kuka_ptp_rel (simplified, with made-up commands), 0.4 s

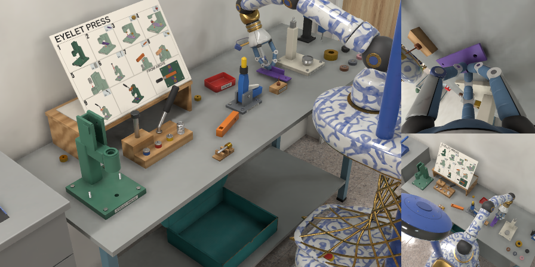R joints -4 64 -26 61 16 89 42, 534 -86 33, -50 1 -87, 43 -87 -25, 3, tips 0 -11 146, 6 3 145, -9 6 146. Torso joints 502. Base. Camera -583 1507 1033, 57 -60 -56, -74 -67 -2

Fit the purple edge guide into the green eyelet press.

PTP_REL {A1 -2.22, A2 -15.55, A3 -4.14, A4 19.89, A5 1.72, A6 -5.85, A7 5.75}
GRIP(0.0)
SET_index({index_x 0.7, index_y 0.1, index_z 1.1})
SET_middle({middle_x -0.5, middle_y -1.3, middle_z 0.6})
